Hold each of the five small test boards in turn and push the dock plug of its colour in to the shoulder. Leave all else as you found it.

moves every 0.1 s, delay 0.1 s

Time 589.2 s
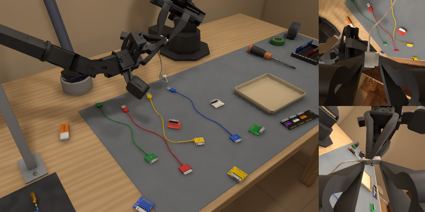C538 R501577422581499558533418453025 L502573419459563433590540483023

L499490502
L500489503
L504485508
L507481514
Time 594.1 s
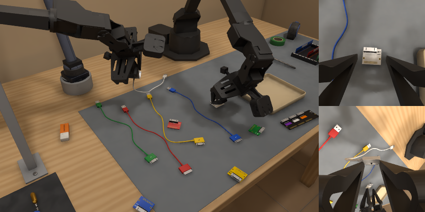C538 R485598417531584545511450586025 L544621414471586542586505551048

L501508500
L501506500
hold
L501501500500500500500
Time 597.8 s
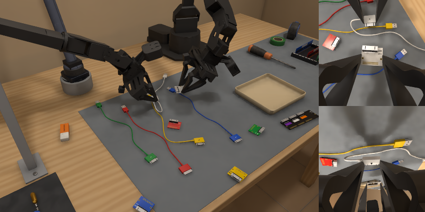C538 R497616416561577519473498596025 L515613417448585492488501599034

R521505505498498493500 L491531500499490500500
R518501504499499495500 L494526501
R514498503 L496518501
L497511500
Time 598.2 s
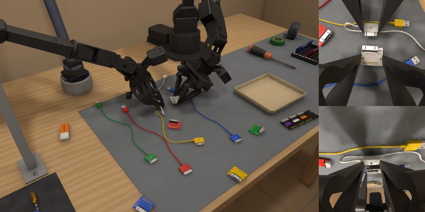C538 R502621417564575518470503595025 L512622417449585486477502597034

R508493501501500498500
R507491501
hold
L499500500
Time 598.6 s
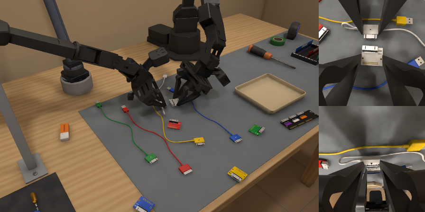C538 R503622417564575518470503595025 L512623417449585486477502597034

R507491503500501497500 L500497498499500500500
R510491505498501497500 L500493496498499500500
R511491506
R511491507498500497500
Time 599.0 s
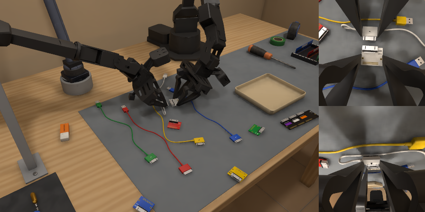C538 R504622417564575516471504596025 L512623417449585486477502597034

R510490504500500497500 L499492496497500500500
R510490502
hold
R507490501501501498500
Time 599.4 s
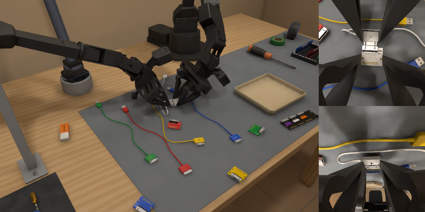C538 R506622418565574515471506596025 L512623417449585486477502597034

L498492497
hold
R506489500 L497492497
R508488499502501497500 L493492497498501500500
R511487498 L489491498498503501500
R513486497502501496500 L485491498498504501500
R514485496 L482491499498505501500
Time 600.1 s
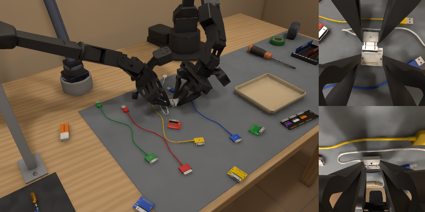C538 R506622418565575515472505596025 L512623417449585486476502597034

R515484495502501495500 L478490500498506502500
R517483494 L475490500
R518482494503502494500 L473490501498507502500
R518482494
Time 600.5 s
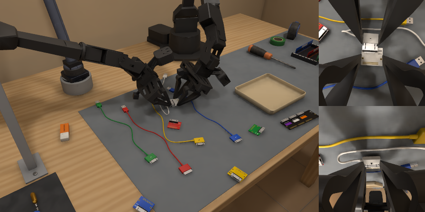C538 R507622418565574515471505596025 L512623417450585486477502597034

R518482493 L472490501
hold
R517481492
R516482493502501495500 L477490500
R512485495501501496500 L486491498498503502500
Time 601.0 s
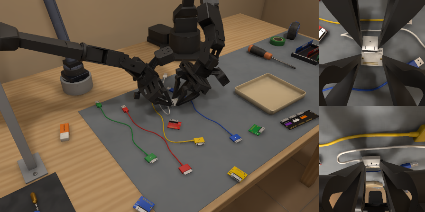C538 R507622419565574516472505596025 L512623417450585486478502597034

R508488498501501497500 L496491497497500501500
R506489499500500498500 L501492496497499501500
R505490500 L504492496497498501500
L505492496
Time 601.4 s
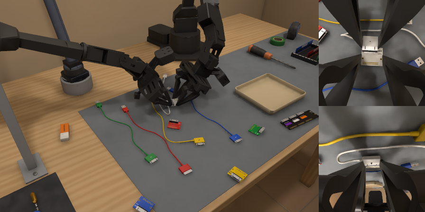C538 R507622418565574515472505596025 L512623417449585486478503597034

L504493497498498500500
hold
hold
R504491501501501499518
R504490501501501498500
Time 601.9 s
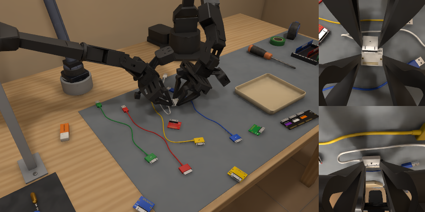C538 R508622418565574515472506596025 L512623417449585486477503597034

R505489501
R505487499
R503474498502500496500
R499460498503500494500
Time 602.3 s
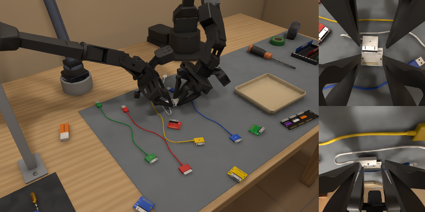C538 R507622419565574515472505596043 L512623417449585485476503597034

R493452497
R489446495
R489447496
R491451498502500495500
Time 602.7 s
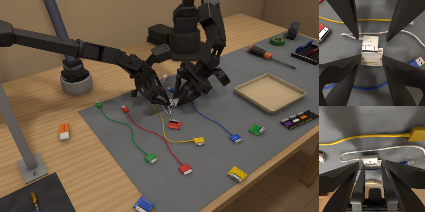C538 R505620418565574515471505596043 L512623417449585485476503597034

hold
hold
hold
hold
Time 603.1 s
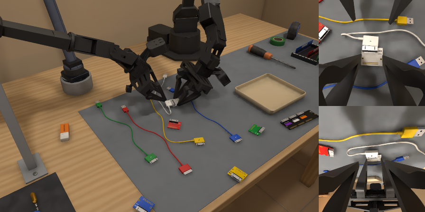C538 R502615417566574515472505596043 L512623417449585485476503597034

R501464500500499495500 L502481496497500499500
R501460497496498494500 L504468494495502499500
R501453493490495493500 L508454494495506499500
R502448489485494492500 L513445492494511499500
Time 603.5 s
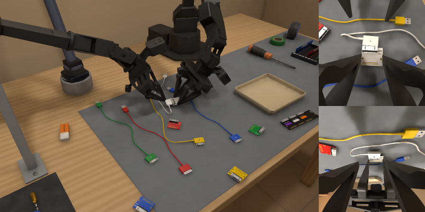C538 R502614416565574513471509595043 L513621418449585487477502597034

R503446487482492492500 L518452493496515499500
R504445486480492492500 L520462495497518499500
R505444486480492492500 L521471495497520499500
R504445485480492492496 L521477496498520500500
